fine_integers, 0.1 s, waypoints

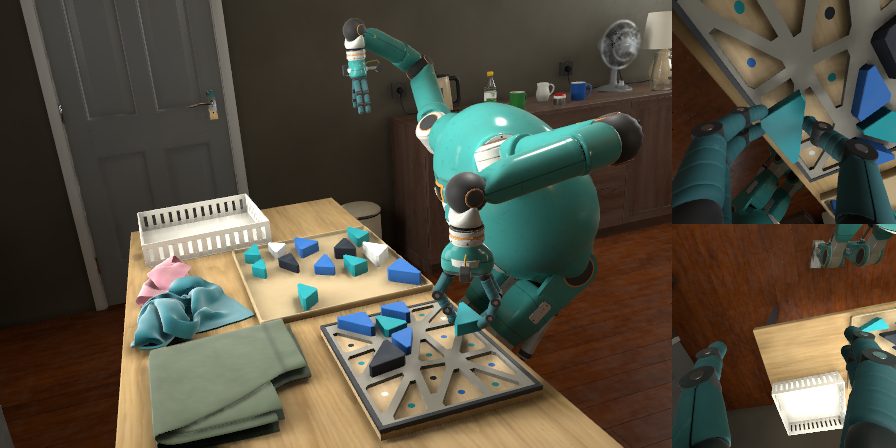R 299 -400 1093, 0 0 -100, 0 100 0, 126, tips 0 -75 146, 12 74 147, -12 74 147. L 314 572 833, 0 0 -100, 89 -45 1, 37, tips 0 27 145, 12 -25 146, -12 -28 146. Base. Camera 658 1480 1361, -12 -94 -33, -98 16 -9
29858,-40024,109330,19,31403,12,12610,0,-7491,14558,1152,7366,14673,-1151,7366,14673,31358,57158,83266,26722,16421,39,3698,0,2745,14515,1152,-2547,14624,-1151,-2780,14627,0,0,0

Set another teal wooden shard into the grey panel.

29790,-39946,109312,17,31408,3,12610,0,-7487,14560,1151,7360,14675,-1152,7360,14675,30894,58044,82266,26911,16228,65,2275,0,1988,14315,1151,-2082,14526,-1151,-1988,14440,-14,-2,-1
